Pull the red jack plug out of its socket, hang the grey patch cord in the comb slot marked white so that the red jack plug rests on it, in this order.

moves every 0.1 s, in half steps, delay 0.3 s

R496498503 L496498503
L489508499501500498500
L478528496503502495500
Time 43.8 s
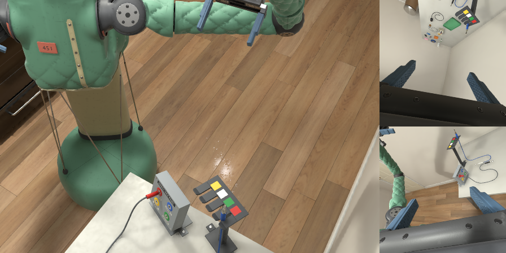C553 R383681428585553495472537411110e267756421 L518659434463548420591502459110e581730543

L461552489504504491500
L448572483507504490494
L444582479508504488500
L441588479509506487494
L446580482509506487500
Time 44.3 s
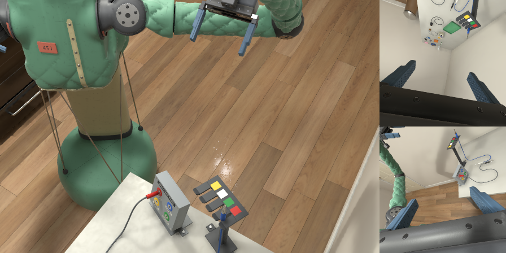C553 R383681428585553495472537411110e267756421 L513667432464552422591499458104e581732542

L455568487507506490500
L461560489507504490492
L460564487507504490500e494386571
L457566487508504488500e486368560
L453578483508506488491e481378533
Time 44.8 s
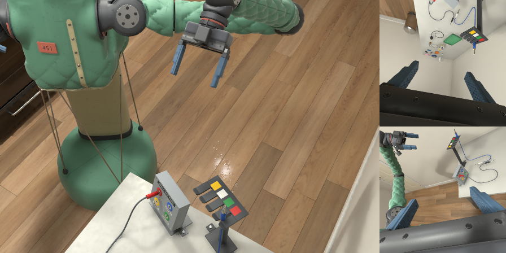C553 R382681429585553495472537411110e267756421 L499688426466561428588493453090e581730544

L453582481510506485500e478376513
L454586479510506485490e472384488
L453590479510508485500
L453588479510508485489
L454590479513508484500
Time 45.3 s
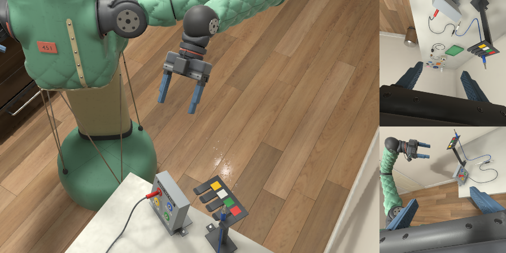C553 R383681428585553495472537411110e267756421 L487711420472571436584486448071e576694555

L456590480513508482488
L460592478513508479500
L462592477513508479491
L464594478514508480500
L470596480515510479494
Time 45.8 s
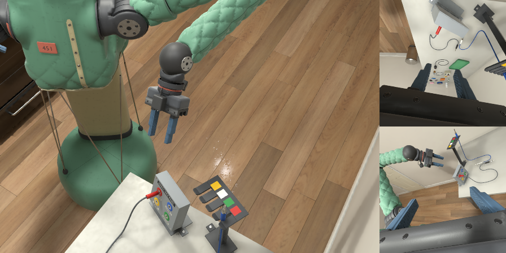C553 R383681428585553495472537411110e268756421 L477733414479581445579481441048e568672544

L475596479516510477500
L481596479517510475500
L486596479518512473500
L493586483517512475500e435490376
L500566487513508479500e466518402
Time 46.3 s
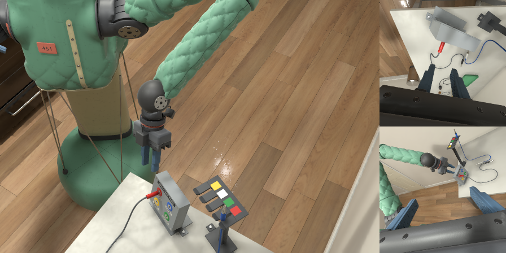C553 R383681428585553495472537411110e268755421 L470759408492591458569475432033e552652517

L504544493510506485500e491534433
L504516500e498524463
Le496512480
hold
L496496503
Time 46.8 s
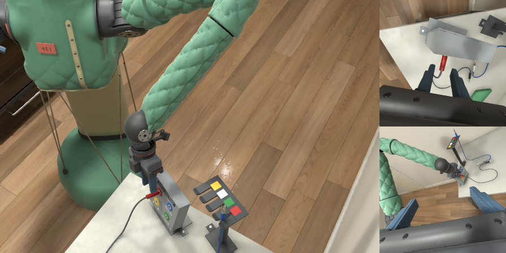C553 R382681428585553495472537411110e268755421 L469778404506595470558473423033e541651492

hold
hold
L497496501
L498494504
hold
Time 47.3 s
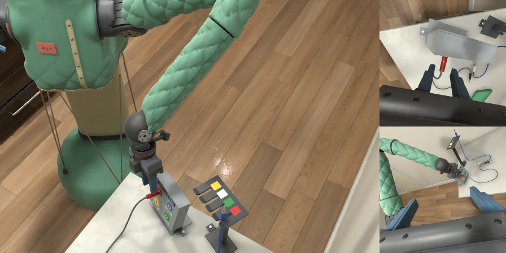C553 R382681428585553495472537411110e268755421 L469778404506595470558472423033e541651491

hold
hold
L504514497e513532478
L507532495e528558471
L511544492e521558466
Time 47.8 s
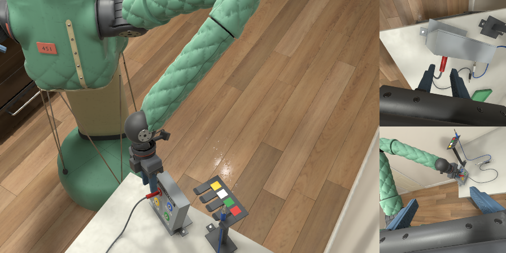C553 R383681429585553495472537411110e268755421 L469777404506595470558472424033e541651491

L509540491
L504530493
L499518497
L498506499
hold
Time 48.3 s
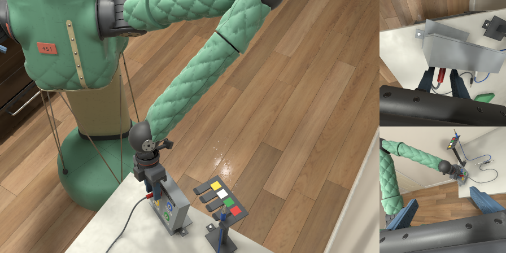C553 R383681428585553495472537411110e268755421 L471787402506595470558473423033e545660487

hold
L499498502500500500467
hold
hold
hold
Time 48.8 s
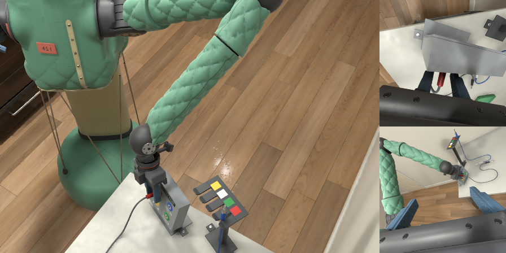C553 R383681429585553495472537411110e268755421 L471788401506595470558472423033e545662486

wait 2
L492494498
L484492492
L472486484
L462484479e485514463
L458482477e494526463
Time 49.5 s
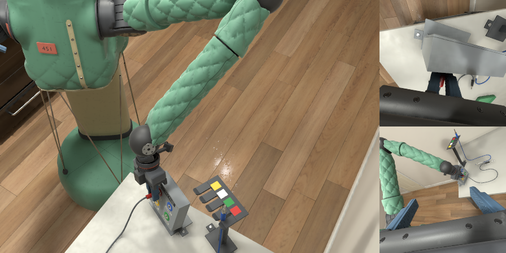C553 R383681429585553495472537411110e268755421 L471789401506595471558473424012e545662485

R497498501 L463484479e491524464
L480490490
R501496507 L494494499
hold
L498496504
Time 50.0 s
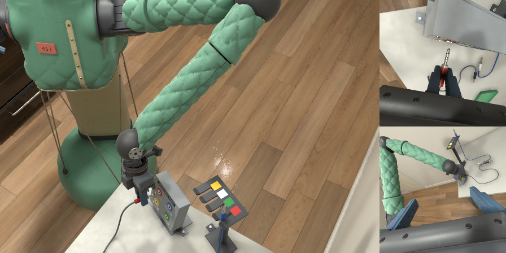C553 R382681428585553495472537412110e267755421 L463786395506595471558472423012e542664479

R497498501
hold
L496494500502504496500
L492486498504510491500e481500475
L489474495508516484500e484510470
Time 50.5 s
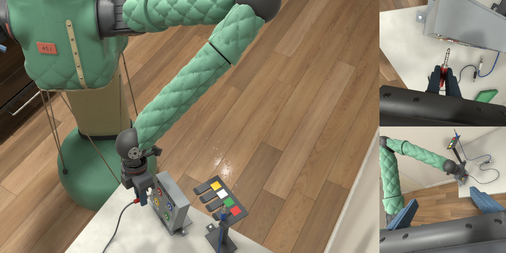C553 R383681428585553495472537411110e268755421 L463786396506595470558472423012e542664479

L487466494511522479500e475502465
L490458493513526475500e470494467
L493450492512528472500e475500470
L498448490510526471500e475496474
L505446489507526472500e480500477
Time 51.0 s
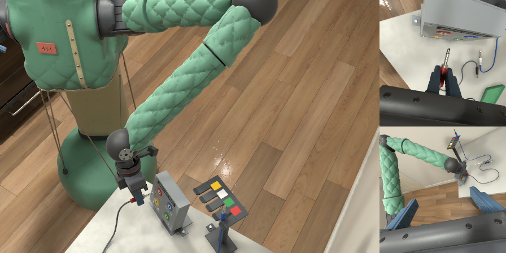C553 R383681428585553495472537411110e268755421 L461780394516596476541471413012e538662474

L509442487507528472500e485500481
L516442486505526471500e480490486
L521442481504526470500e481490488
L524440479501526471500e494504490
L530442477501528471500e496502494
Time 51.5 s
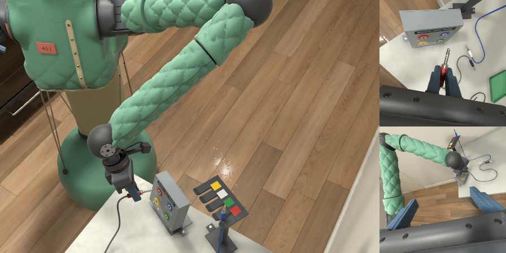C553 R382681428585553495472537411110e268755421 L462766390534591477511472405012e535660472

L533444474499528470500e487486498
L537446471499528470500e494492499
L539448470496526471500e510516498
L546450467495526470500e513514502
R501498503 L549454464494526472500e505502507
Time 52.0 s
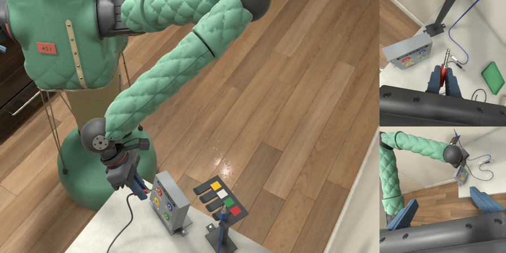C553 R382681428585553495472537411110e268755421 L469753384548582468483473405012e534658474

L550454462492526471500e504494511
L549458464489526472500
L551462465489528472500
L552464463489528472500
L551470465487528473500
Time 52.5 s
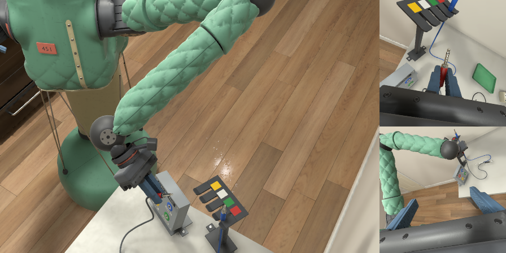C553 R383681428585553495472537411110e268755421 L482742375557567452455477414012e538658479

L550474467486528475500e524518519
L550476471484528474500e532526521
L547478477483526476500
L544482484482526478500
L539486493482528478500e528520530
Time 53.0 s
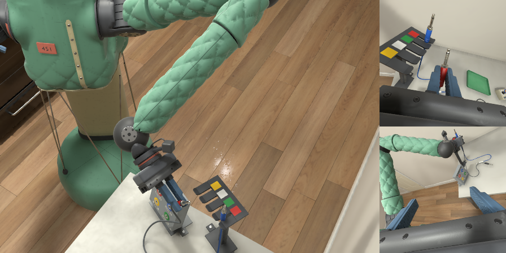C553 R383681428585553495472537411110e268755421 L496734365556547432430482431012e544658487

L531486500483524480500e526518529
L521488504485520486500e523524521
L511492505489514490500
L503494504
hold
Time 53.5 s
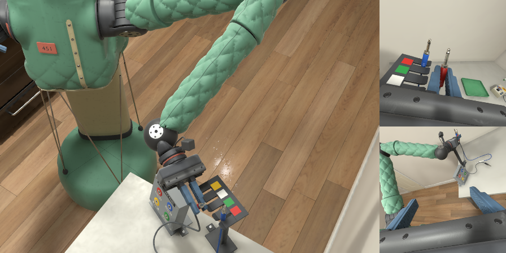C553 R383681429585553495472537411110e268755421 L506731362545525414414488451012e553664498

hold
hold
hold
hold
L500496504
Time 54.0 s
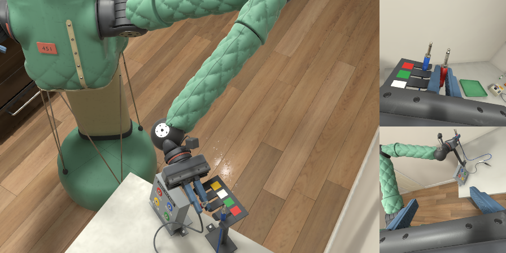C553 R383681428585553495472537411110e268755421 L507731362542521412411490455012e556667501

hold
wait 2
L505494507
L516496513
L524496519
L528498521
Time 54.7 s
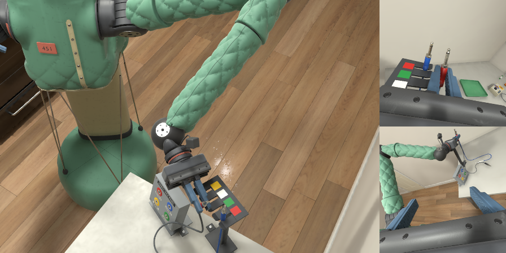C553 R383681428585553495472537411110e268755421 L508731362542521412411489455012e557667501

L529500523
L526502524
L519502521
L514504516
L507504513
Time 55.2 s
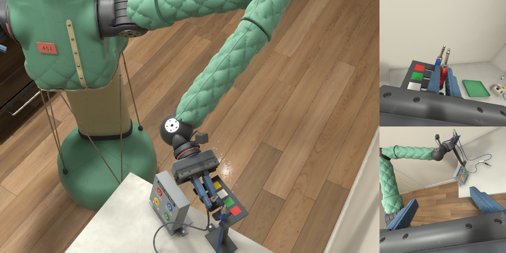C553 R383681429585553495472537411110e268755421 L514731366542521412411489455012e561671509

L503504508
hold
hold
hold
L498496504500500500516
